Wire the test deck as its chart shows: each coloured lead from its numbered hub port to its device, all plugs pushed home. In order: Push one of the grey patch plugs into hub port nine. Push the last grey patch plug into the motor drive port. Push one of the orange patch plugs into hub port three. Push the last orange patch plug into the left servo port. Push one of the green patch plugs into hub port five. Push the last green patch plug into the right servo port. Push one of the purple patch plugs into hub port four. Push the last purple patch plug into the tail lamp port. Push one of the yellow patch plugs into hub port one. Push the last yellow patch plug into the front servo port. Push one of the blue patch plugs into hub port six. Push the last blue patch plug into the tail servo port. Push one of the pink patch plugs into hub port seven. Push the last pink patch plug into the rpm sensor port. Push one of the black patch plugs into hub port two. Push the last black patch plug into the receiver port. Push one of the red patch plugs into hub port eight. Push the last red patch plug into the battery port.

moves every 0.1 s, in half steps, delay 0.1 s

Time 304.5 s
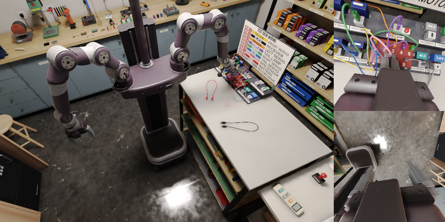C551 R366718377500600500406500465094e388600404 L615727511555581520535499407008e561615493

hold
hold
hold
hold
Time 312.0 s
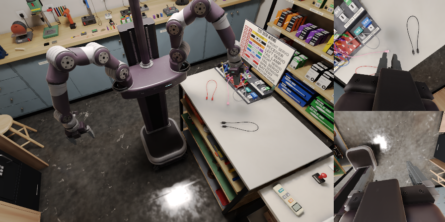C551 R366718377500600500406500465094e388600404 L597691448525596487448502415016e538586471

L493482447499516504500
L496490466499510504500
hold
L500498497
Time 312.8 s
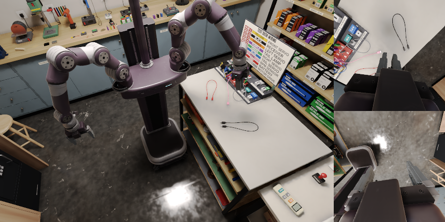C551 R366718377500600500406500465094e388600404 L595687435519597485437500422016e539586467

L498526529525538491500
L498528532531550489500
L498526532530558488500
L499524527526562490500
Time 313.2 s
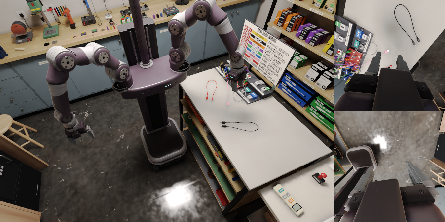C551 R366718377500600500406500465094e388600404 L595693441523597496419516443046e540587465

L497522523521564489500
L499518522517566488500
L498516519513566487500
L501516516507566485500
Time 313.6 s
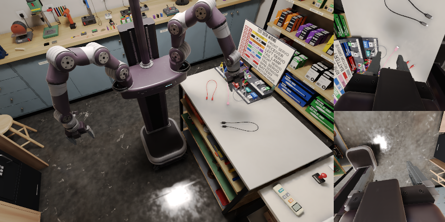C551 R366718377500600500406500465094e388600404 L594698446530595500405530491046e540588465

L501516516503566482500
L499514514500566480500
L499514512497566478500
L500512510496564476500e494522531
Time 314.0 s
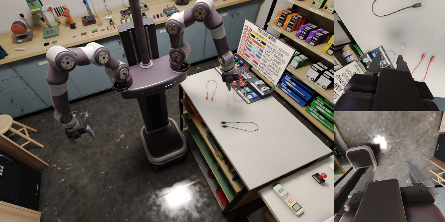C551 R366718377500600500406500465094e388600404 L594701449539591486417541538046e538590470

Re498500499 L500512510494562472500e510520530
L500514510493560470500e529518528
L503512510492558468500e538524529
L502514507493558467500e539532535
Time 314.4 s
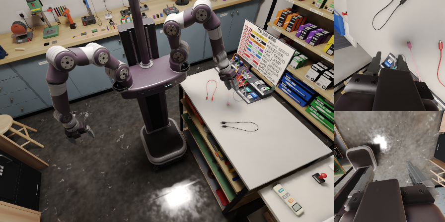C551 R366718377500600500406500465094e388600403 L594704450544582463453556568046e540595476

L501514506494558465500
L501514506494558462500
L501514506492556461500
L499516504492554461500
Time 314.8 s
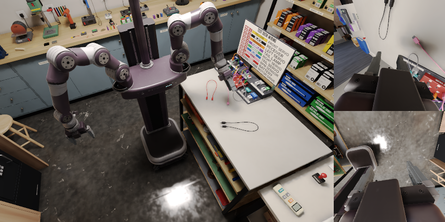C551 R366718377500600500406500465094e388600404 L594708452542569441502565576046e548603484

L499516504493554460500
L499516504495554458500
L499518504496554456500
L499520504499554456500
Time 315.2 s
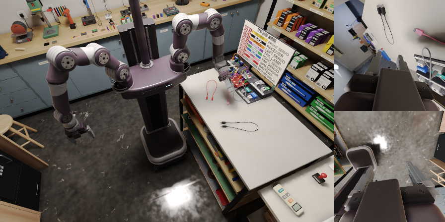C551 R366718377500600500406500465094e388600404 L594711453532555423551559563046e556614492

L499522502501552456500
L499524502501552456500
L499526502505554458500
L500530503508554461500
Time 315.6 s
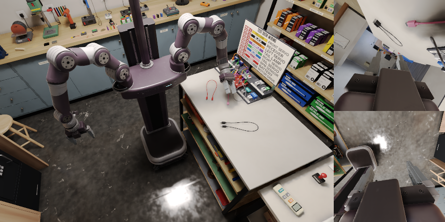C551 R366718377500600500406500465094e388600404 L594716453515547413588535534046e562625496

L499536502511556463500
L497542500511556466500
L499550502510550475500
L499554502508540483500
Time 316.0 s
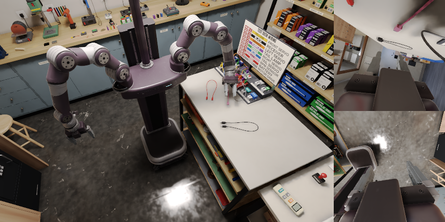C551 R366718377500600500406500465094e388600404 L593724453492553415600507494046e568633495

L499548502505522491500
L500534500502506497500
L499518502
hold
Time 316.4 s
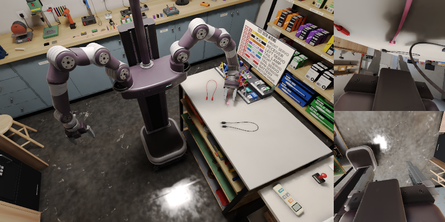C551 R366717377500600500406500465094e388600404 L593734454480557420597500475046e572642493

hold
hold
L500500500500500500485
L502502501
